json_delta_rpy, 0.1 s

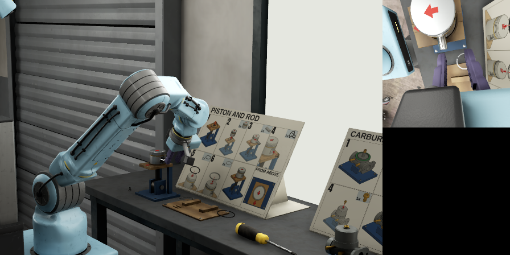R 427 -22 128, 1 55 -84, 100 -2 0, 28. Camera -719 -1497 563, 63 76 -18, 77 -64 1

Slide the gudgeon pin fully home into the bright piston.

{"arm": {"position": {"x": 1.1, "y": -1.2, "z": 0.2}, "rotation": {"roll": 3.0, "pitch": 0.0, "yaw": 0.0}}}
